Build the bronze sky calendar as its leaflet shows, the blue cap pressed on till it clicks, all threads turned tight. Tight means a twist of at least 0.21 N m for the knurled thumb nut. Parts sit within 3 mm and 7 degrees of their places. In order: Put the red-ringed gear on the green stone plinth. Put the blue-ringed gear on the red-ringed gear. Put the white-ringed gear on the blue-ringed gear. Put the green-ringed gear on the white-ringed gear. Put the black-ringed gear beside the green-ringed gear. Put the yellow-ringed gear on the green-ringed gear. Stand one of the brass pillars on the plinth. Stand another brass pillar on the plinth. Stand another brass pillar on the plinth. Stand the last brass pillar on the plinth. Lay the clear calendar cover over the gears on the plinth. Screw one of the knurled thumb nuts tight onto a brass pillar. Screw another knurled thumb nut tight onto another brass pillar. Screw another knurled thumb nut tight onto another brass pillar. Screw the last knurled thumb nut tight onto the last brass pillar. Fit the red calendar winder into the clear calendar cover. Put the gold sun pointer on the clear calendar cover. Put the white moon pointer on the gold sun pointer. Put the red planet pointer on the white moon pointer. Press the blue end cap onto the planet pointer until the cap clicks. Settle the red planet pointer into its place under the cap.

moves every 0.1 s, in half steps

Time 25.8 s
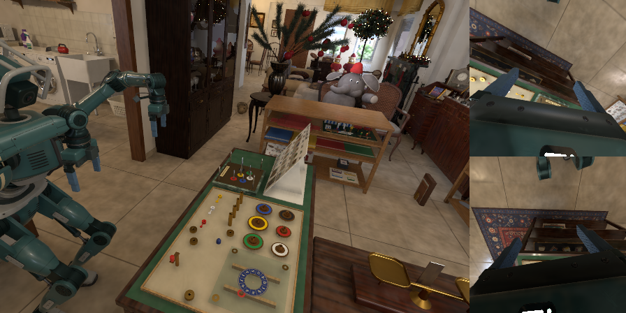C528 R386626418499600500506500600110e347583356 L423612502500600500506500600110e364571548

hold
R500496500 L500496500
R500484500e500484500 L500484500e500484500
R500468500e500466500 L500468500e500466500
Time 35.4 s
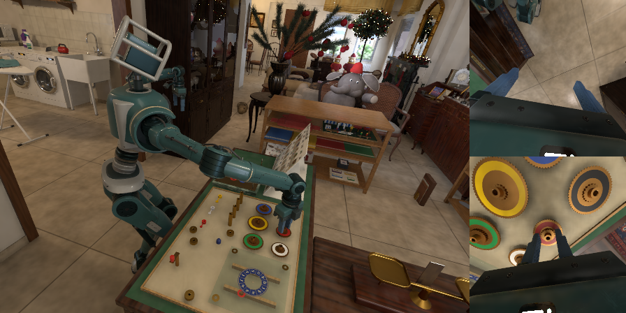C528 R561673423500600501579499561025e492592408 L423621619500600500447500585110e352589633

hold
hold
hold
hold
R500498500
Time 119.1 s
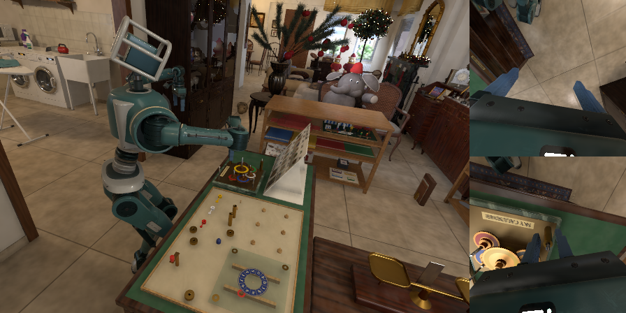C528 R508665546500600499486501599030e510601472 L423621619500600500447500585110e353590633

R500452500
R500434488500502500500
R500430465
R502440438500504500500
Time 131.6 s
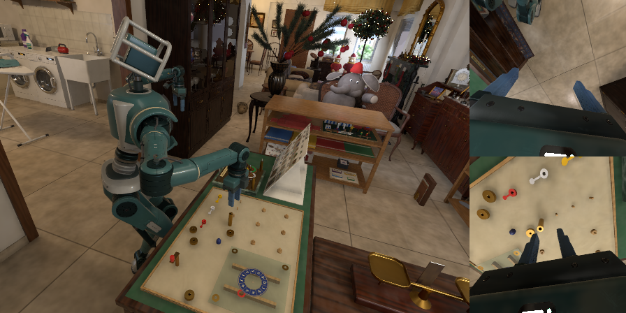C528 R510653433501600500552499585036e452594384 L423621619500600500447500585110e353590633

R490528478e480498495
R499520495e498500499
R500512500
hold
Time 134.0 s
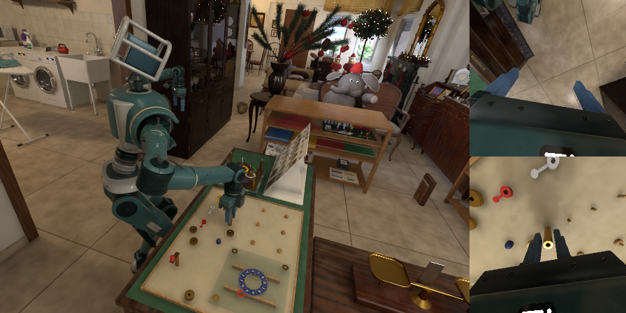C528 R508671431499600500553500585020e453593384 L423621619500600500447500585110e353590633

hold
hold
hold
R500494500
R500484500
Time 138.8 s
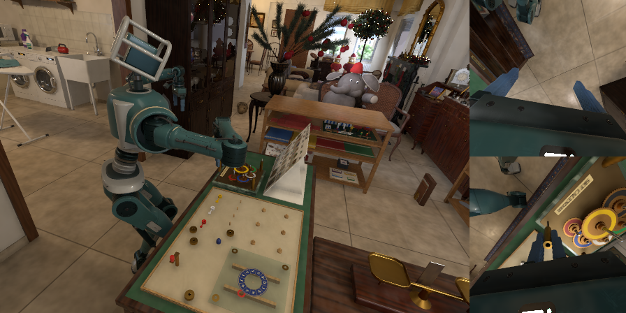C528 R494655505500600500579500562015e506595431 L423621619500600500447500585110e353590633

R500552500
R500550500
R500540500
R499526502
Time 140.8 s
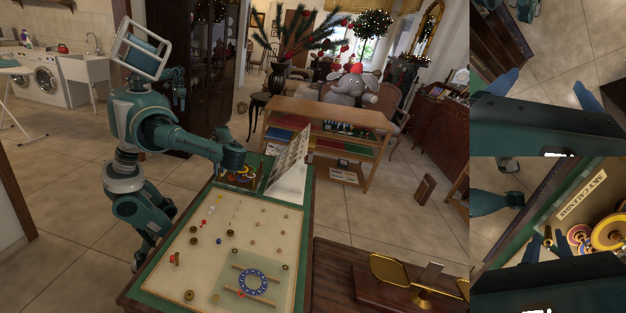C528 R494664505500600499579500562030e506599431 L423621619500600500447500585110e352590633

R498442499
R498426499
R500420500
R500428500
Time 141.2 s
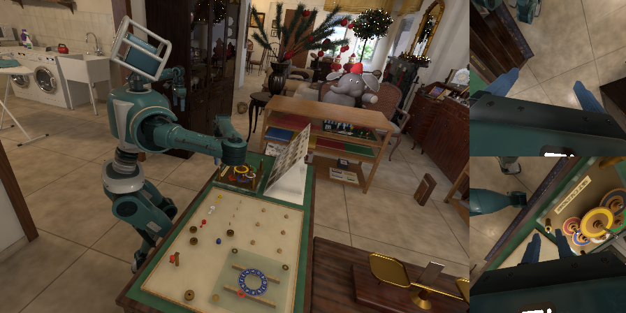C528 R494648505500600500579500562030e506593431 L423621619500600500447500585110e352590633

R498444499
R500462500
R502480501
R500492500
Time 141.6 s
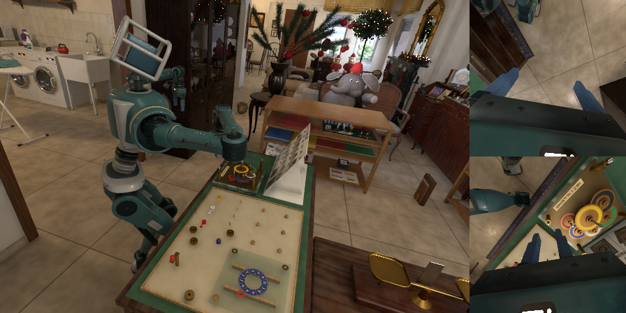C528 R494639505500600500579500562030e506589431 L423621619500600500447500585110e352590633

hold
hold
hold
B498497495
B492490485
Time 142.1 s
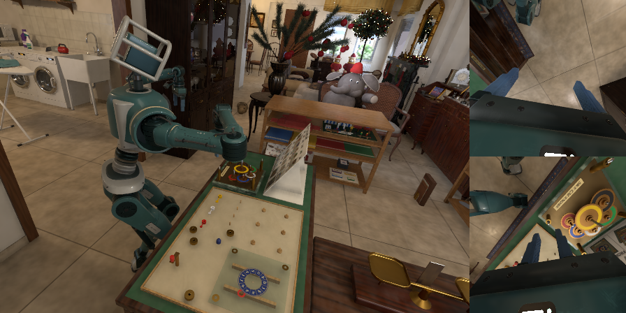C528 R493639504500600499579501561030e505589430 L423621619500600500448500585110e353590633

B486482473
B481476463
B478473456
B475471452
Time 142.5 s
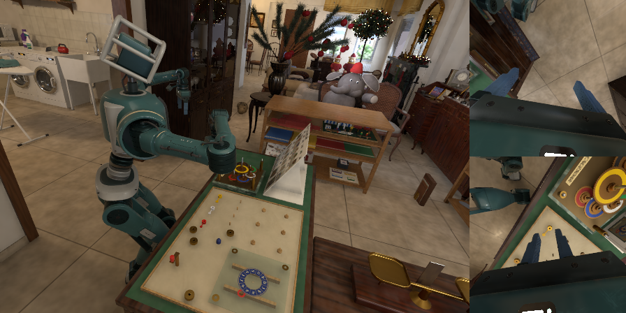C528 R490639482500600499585501553030e494589407 L432621603500600500457500590110e364590625

B475470453
B478473458
B483478465
B488485475
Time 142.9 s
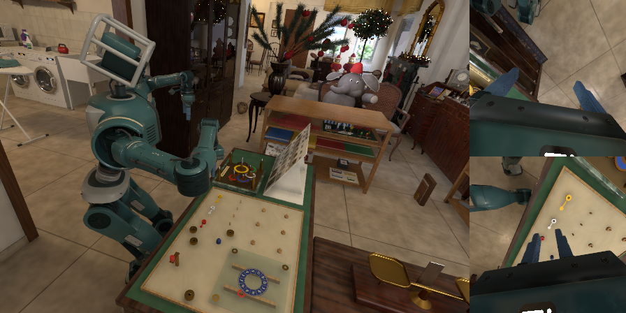C528 R482639454500600500591500541030e477589380 L441621582500600500469500595110e377589613

B494493487
B498496494
B497493491
B494486481
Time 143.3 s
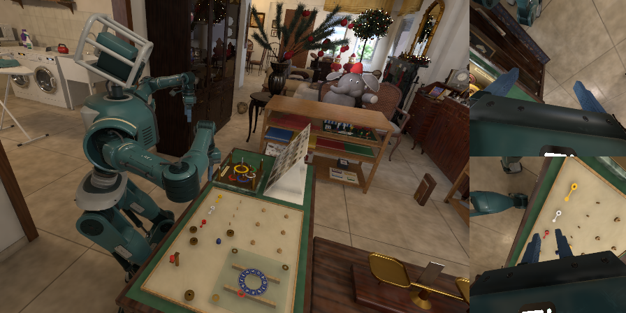C528 R480639448500600499593501538030e472589373 L444621578500600500473500596110e380590610

B490478471
B488473464
B486469459
B486468457
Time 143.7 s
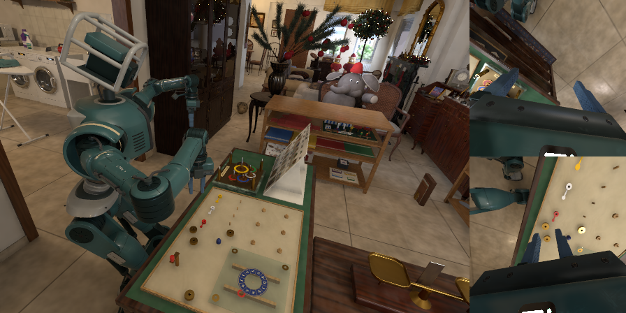C528 R474639426500600499596501528030e458589353 L451621559500600500483500599110e391590598

B486470459
R500500500 B487473463
B489477468
B492482476
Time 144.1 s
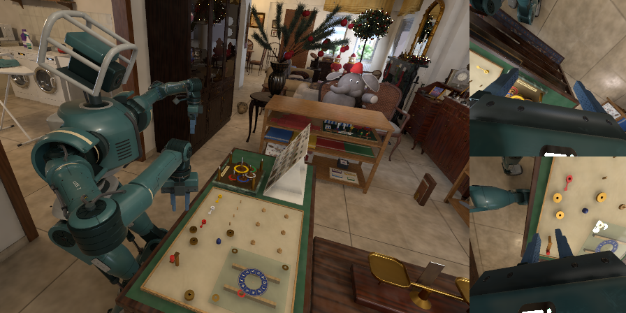C528 R464639403500600500599500516030e440589332 L457621537500600500494500600110e402589584

B496490486
B499496494
B500495494
B499489486
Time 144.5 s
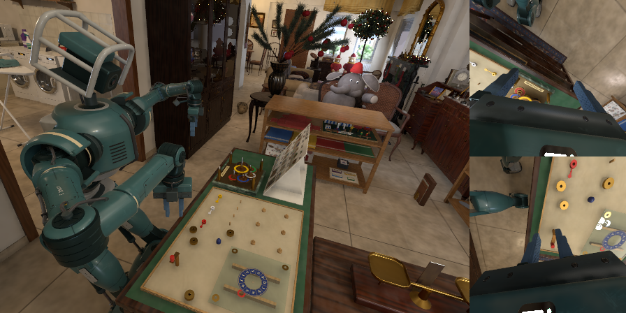C528 R461639397500600499599500513030e435589327 L458621532500600500498500600110e405589579

B497481477
B496475470
B495470464
B495468461
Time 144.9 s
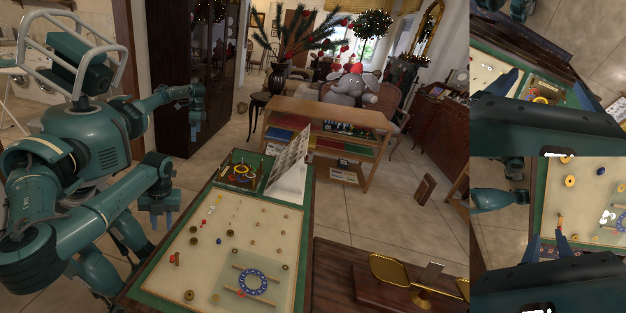C528 R454639380500600500600501505030e422589313 L463621514500600500506500600110e414590567

B495468461
B495469462
B496471464
B497476470
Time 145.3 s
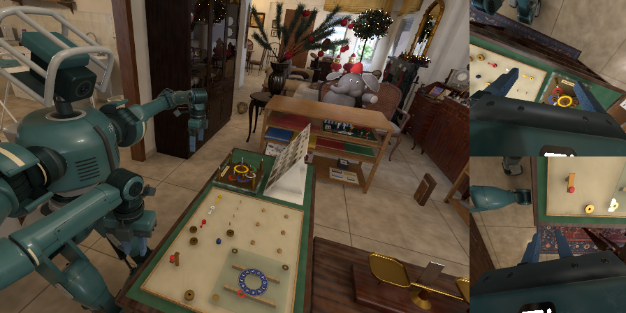C528 R443639358500600500600500493030e402589295 L467621490500600500518500598110e425589548

B497482477
B498489486
B499495494
hold
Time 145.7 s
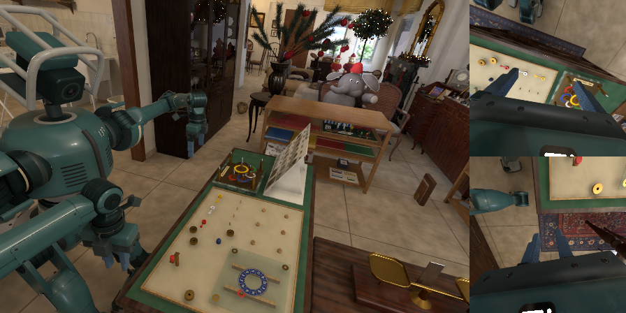C528 R437639349500600500599500488030e394589288 L468621480500600500523500597110e429589540

hold
hold
hold
R510502499500500500540 L505504491500496500476
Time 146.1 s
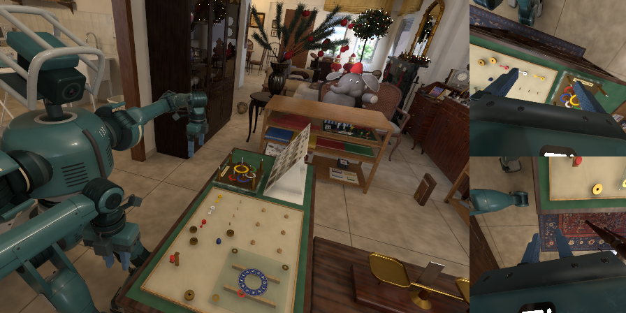C528 R437639349499600500599500488030e394589288 L468621480500600500523500597110e429590540

R523506497500500500540 L514510481500488500500
R541512494500502500540 L527518463500468500500
R561518493500504500540 L537524447500446500500
R581522491500506500535 L542528439500428500500
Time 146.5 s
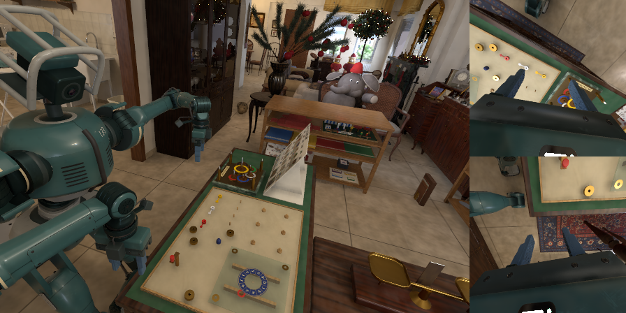C528 R446642348499600500599501487061e399590291 L474625473500600500499500600086e435583536

R592526488500508500500 L545528438500416500500e554448453
R596526488501508498500 L544528440500410500500
R599528488501510498500 L542524443501408498500
R599526488501510498500 L537524447501410498500
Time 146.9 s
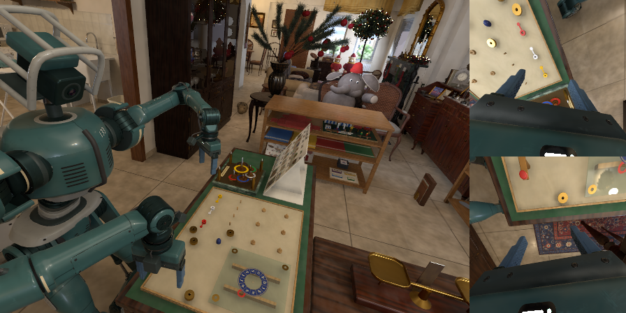C528 R467647346499600500598501480087e410593297 L483631460499600501438499578086e447573525

R599526488501510498500 L536522449498410499500
R599528488499510497500 L535522451498410499500e536478452
R596528488499510497500 L533522454499412497500e533478450
R596532488501510498500 L533520454501412498500e531482449
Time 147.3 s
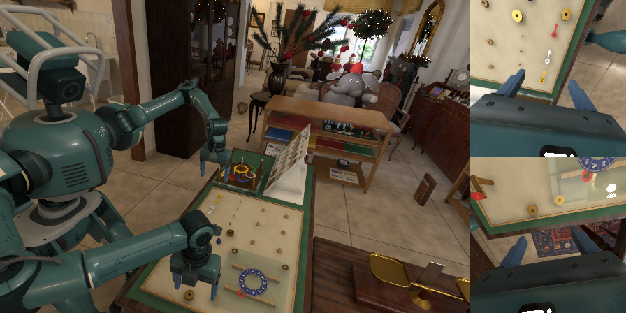C528 R488654343499600500596501473087e422596309 L491636449500600500402500521086e456568514

R593536489501508498500 L533520454500412500500e533500454
R575542492498506499500 L533520454498410499500e532508456
R553544495498504499500 L530520458499410497500
R530534497499502497500 L530520458501410498500
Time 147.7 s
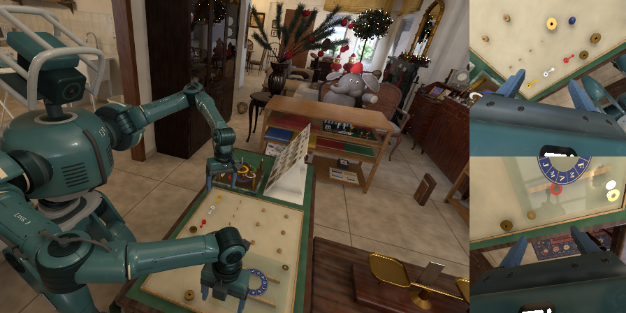C528 R505662342499600500595501468087e432601324 L498640439500600500411500455086e463568504

R511522497 L532520456500412500500
R503512499 L533520454500410500500
R500506500 L532520456501410498500
L532520456501412498500e518498440
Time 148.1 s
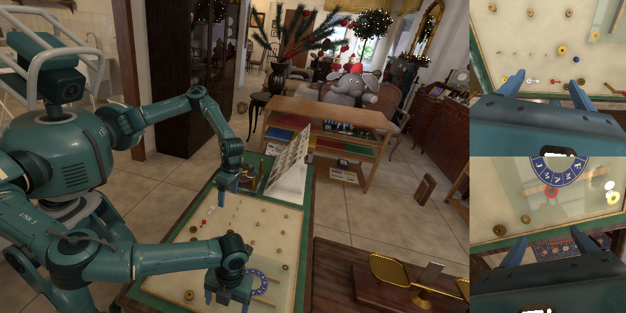C528 R506666341500600500595500468087e433602326 L505645429500600500460500408086e469569491

L533522454498412499500e516500439
L535522451498410499500e518518443
L535522451501412498500e518530443
R500502500 L536524449501412498500e515528437
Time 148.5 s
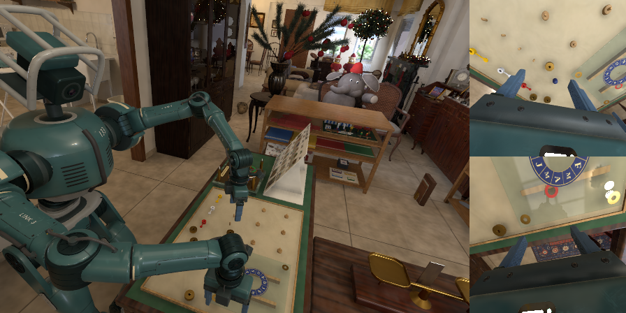C528 R506666341500600500595500468087e433602326 L512650418500600500526500403086e473572478

L538526446500410500500e510526429
L542532443500412500500e507532420
L544538440501414498500
L539544444501424498500
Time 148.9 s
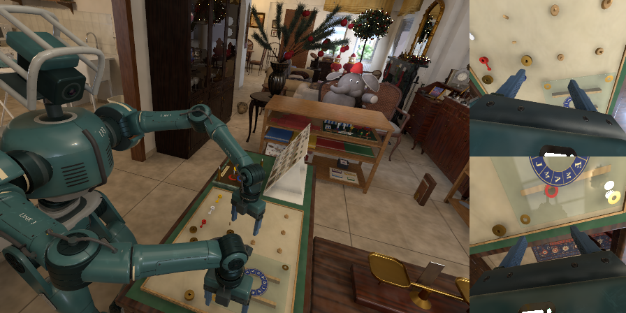C528 R506666341500600500595500468087e433602326 L522657406499600500581501441086e475580460

L530546455499438497500
L517538475499464497500
L507524493e500528488
L502514501e502516504
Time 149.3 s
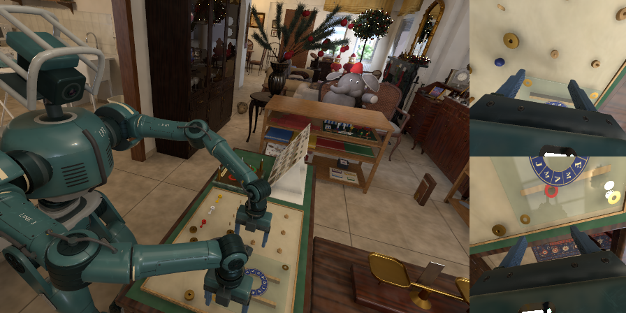C528 R506666341500600500595500468087e433602326 L526665399500600500595500468086e474589450

L501508503500500500500
hold
hold
hold
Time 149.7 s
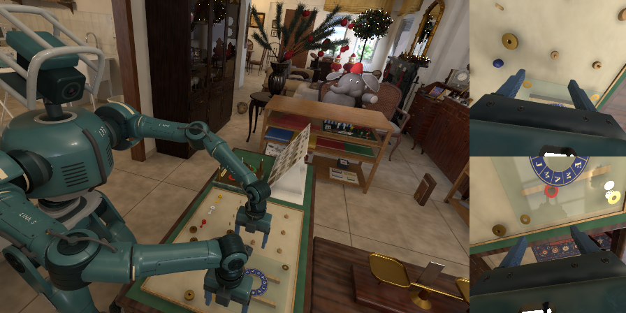C528 R506666341500600500595500468087e433602326 L526666399500600500595500468086e474590450

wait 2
R502504501 L499504497
R502510501 L499510495
R502522504 L498520492
R504530505 L498526492500498500500
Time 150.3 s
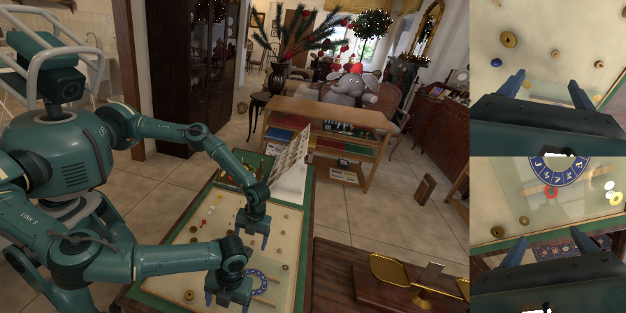C528 R506668342500600500595500468087e433603327 L525668398500600500595500468086e474592449

R502534504 L499530495
R502532501 L499530497
R500524500 L501522498
R500514500 L500514500
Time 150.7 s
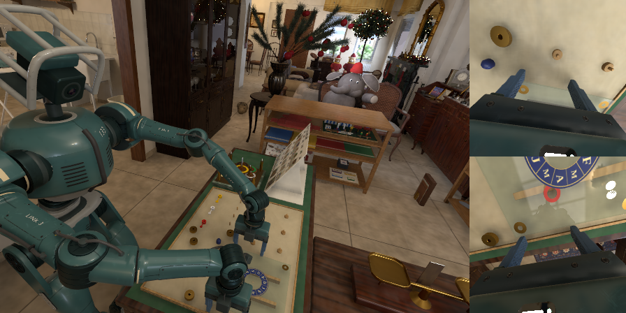C528 R507675342500600500595500468087e434607329 L525674397500600500595500469086e473596446

L500506500
R502502501
hold
R500500500
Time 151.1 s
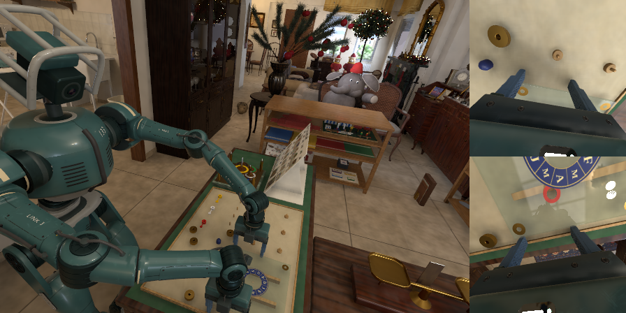C528 R507676342500600500595500468087e434607330 L525675397500600500595500469086e473597446

R499500502
R501500505 L499498495
R503500511 L496500491
R503500514 L494500487
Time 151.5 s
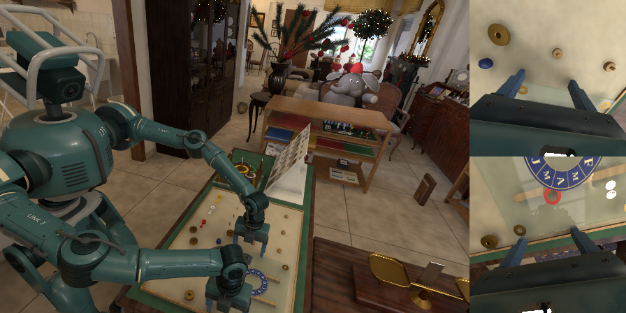C528 R507676343500600499595500468086e434607330 L525675397500600501595500469086e473597446

R506500518 L493502481
R508500521503500499500 L490502478
R508500526 L488502474
R508500529 L487502471
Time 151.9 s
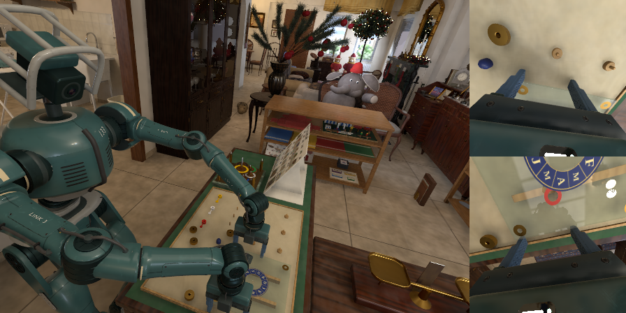C528 R507676343499600498595500469087e435607332 L525675397501600503595500468086e472597444

R509498531
R508494533 L485496470
R508488533 L485490467
R508474533 L485478467
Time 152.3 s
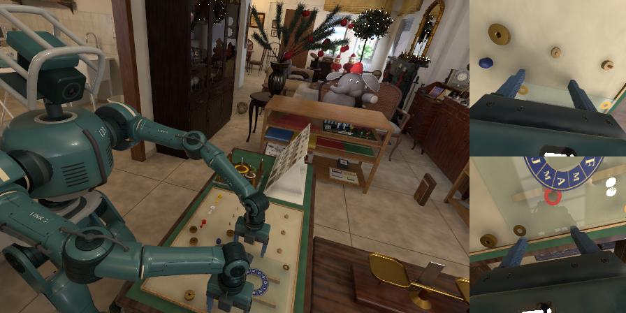C528 R507675342499600497595500469087e435607332 L526673397501600503595500468086e472597444

R507462535 L484466469
R507452535 L484454469
R507446535 L484448469
R507442535 L487444468
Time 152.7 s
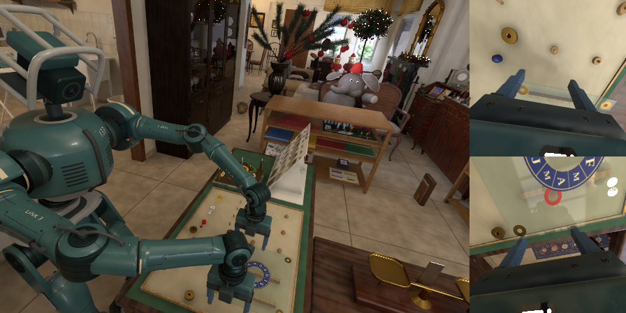C528 R507665342499600497595500468087e435602330 L526664397501600504595500468086e473591446

R507442535 L487444468
R507446535 L485450470
R507456535 L484458469
R508470533 L484472469
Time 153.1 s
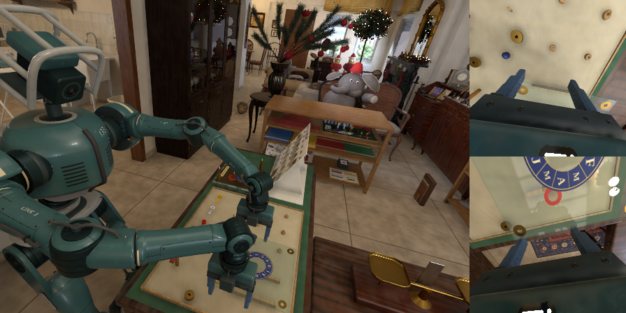C528 R507656342499600497595500468087e435597329 L526654397501600504595500468086e473585447

R508480533 L485484470
R508486533 L485490470
L485492470
R506494532
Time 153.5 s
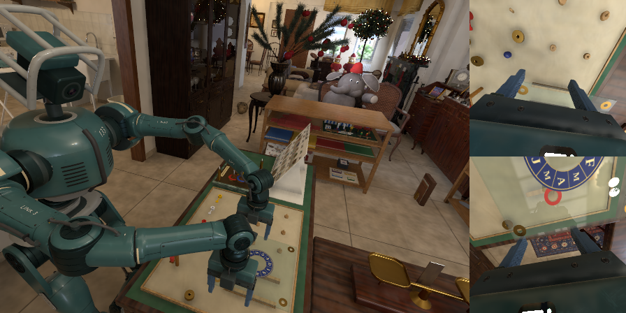C528 R507654342499600497595500468087e435596329 L526653397501600504595500468086e473584447

R506494532
hold
hold
R508488533 L487492471
R505482534 L487484471492500502500
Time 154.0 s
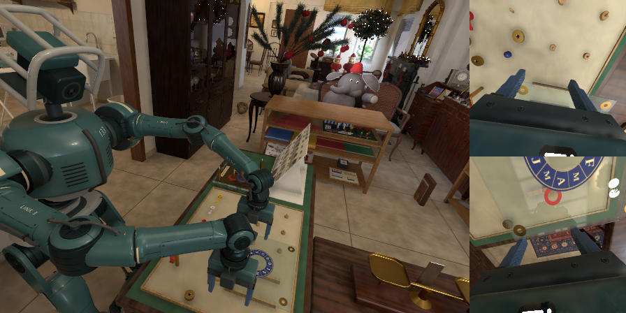C528 R507653342499600497595500468087e435596328 L526652397501600503595500468086e473584447

R498470534507502497500 L483472471492502502500
R488460535507504497500 L476462471492504502500
R472454534509508496500 L465456469492506502500
R455454536509510496500 L452456468492508502500
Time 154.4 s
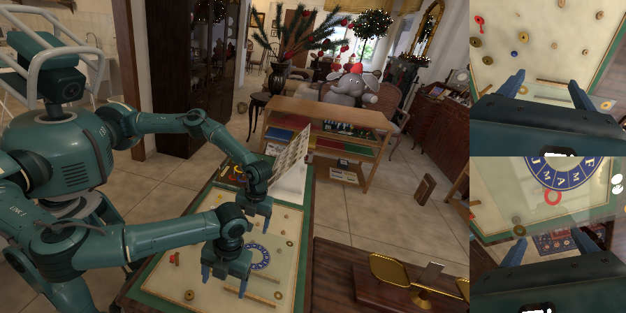C528 R502645343499600497593500464087e432592323 L522644396501600503593500463086e473579450

R441462535507510497500 L443464467492510502500
R433470537507512497500 L435474468493512503500
R429482536508512495500 L434484467493512503500
R429488536508512495500 L432488466493512503500
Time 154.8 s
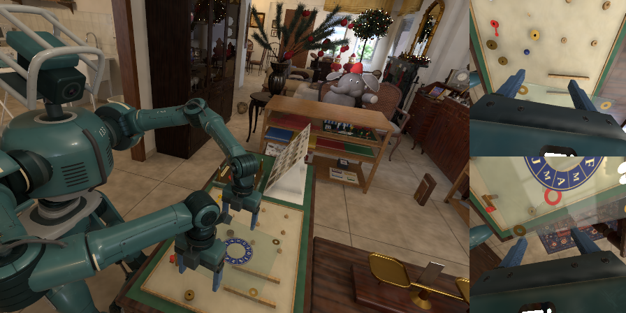C528 R486641345499600497589500454087e423590310 L512640395502600503589499454086e472571456

R429492536508512495500 L431492467492512505500
R429494536508512495500 L429494466492512505500
R427494535508512495500 L429496466492512505500
R430494534508512495500 L430496465492510505500
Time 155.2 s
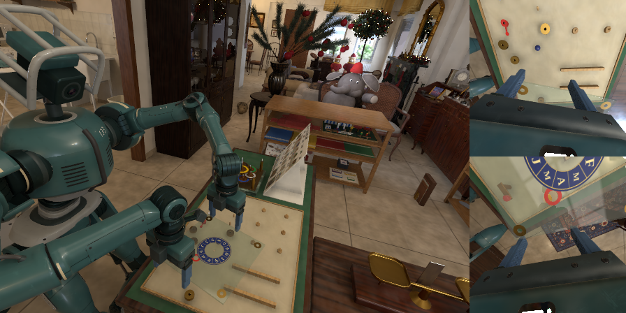C528 R468641347499600497583500444087e413591300 L501640394503600503582499443086e471567460

R431496533508510495500 L428496465492508505500
R432498531508508495500 L426496467492508505500
R435496530506508494500 L426494467492506505500
R438496528506506494500 L428494468492504505500
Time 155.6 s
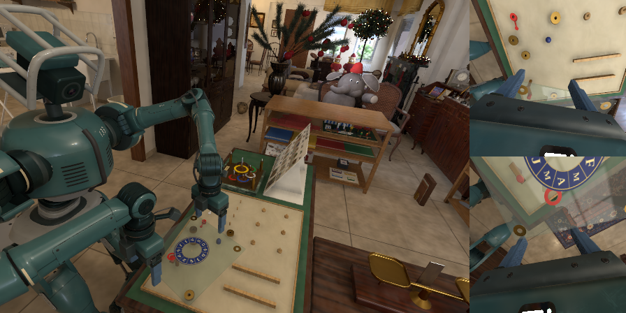C528 R452641348499600497577499436087e404591294 L489640392504600503577500436087e470564461

R449496525 L434496469491500506500
R462496524508498495500 L441496471491498506500
R479496522 L456496473492496505500
R490496520 L465496474
